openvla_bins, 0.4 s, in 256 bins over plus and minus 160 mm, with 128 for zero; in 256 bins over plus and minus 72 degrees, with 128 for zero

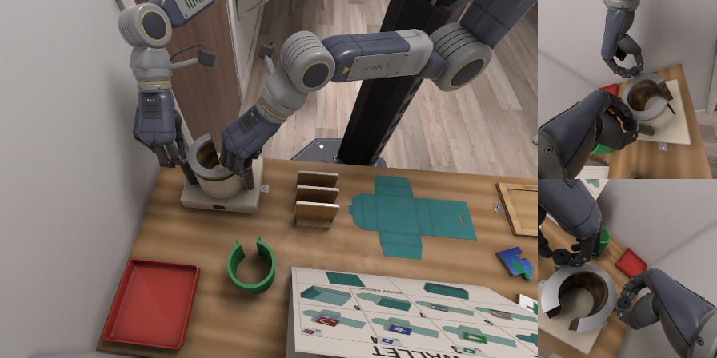R -194 -57 582, 2 50 87, -3 87 -50, 22, tips 16 28 124, 24 65 125, 6 66 125, -11 43 56, -22 42 51. L -49 -45 572, 2 50 87, 93 -34 17, 24, tips 16 -27 125, 21 -66 126, 4 -67 125, -12 -61 122, -28 -64 110. Base. Camera 640, -2 -50 -86

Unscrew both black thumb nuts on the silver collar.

128 129 127 130 165 192 72 128 126 128 128 131 128 128 131 128 128 128 129 128 128 128 128 128 129 130 162 186 82 128 131 128 128 126 128 128 126 128 128 123 128 128 123 128 128 128 128
